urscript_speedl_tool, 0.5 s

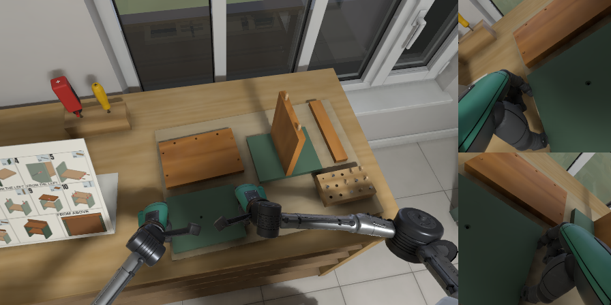R 39 853 309, -8 100 -2, -21 1 98, 45, tips 11 6 124, 13 88 125, 6 44 75, -10 40 66, -21 39 59. L -161 852 263, 8 100 1, 25 -1 -97, 44, tips 11 -7 124, 13 -88 125, 6 -44 74, -10 -40 67, -21 -39 59. Base. Camera 880, 1 87 50, 100 -1 0

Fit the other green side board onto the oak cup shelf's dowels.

speedl(in_tool([0.008, 0.000, -0.024, 0.00, 0.00, 0.00]), a=5) # right
rq_move(141) # right
set_thumb([-0.001, 0.002, 0.000]) # right
set_index([-0.001, -0.002, 0.000]) # right
set_middle([0.000, 0.000, 0.000]) # right
set_ring([0.000, 0.000, 0.000]) # right
set_little([0.000, 0.000, 0.000]) # right
speedl(in_tool([0.008, 0.001, -0.025, 0.00, 0.00, 0.00]), a=5) # left
rq_move(139) # left
set_thumb([-0.002, 0.000, -0.001]) # left
set_index([0.000, 0.003, -0.001]) # left
set_middle([0.000, 0.000, 0.000]) # left
set_ring([0.000, 0.000, 0.000]) # left
set_little([0.000, 0.000, 0.000]) # left
set_base([0.000, 0.000, 0.000])
